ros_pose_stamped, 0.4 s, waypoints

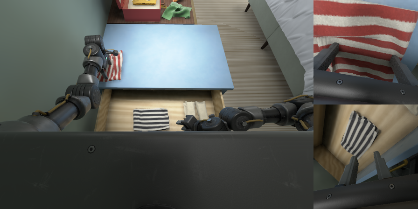R 276 -125 850, 31 41 -86, -57 -64 -51, 33. L 653 316 816, 0 3 -100, -100 4 0, 106. Base. Head 0 66. Camera 110 0 1487, 41 0 -91, 0 -100 0
right_pose: {position: {x: 0.2759, y: -0.1251, z: 0.8504}, orientation: {x: -0.903, y: 0.336, z: -0.078, w: 0.254}}
right_gripper: {position: 0.0331}
left_pose: {position: {x: 0.6529, y: 0.3158, z: 0.8160}, orientation: {x: -0.691, y: 0.722, z: 0.010, w: 0.012}}
left_gripper: {position: 0.1056}
base: {forward: 0.0000, left: 0.0000, turn_left: 0.000}
head: {pan: -0.002, tilt: 1.153}

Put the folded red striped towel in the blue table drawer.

right_pose: {position: {x: 0.2759, y: -0.1250, z: 0.8505}, orientation: {x: -0.903, y: 0.336, z: -0.078, w: 0.254}}
left_pose: {position: {x: 0.6472, y: 0.3156, z: 0.8363}, orientation: {x: -0.691, y: 0.722, z: 0.010, w: 0.013}}
left_gripper: {position: 0.1057}
base: {forward: -0.0001, left: 0.0000, turn_left: 0.000}
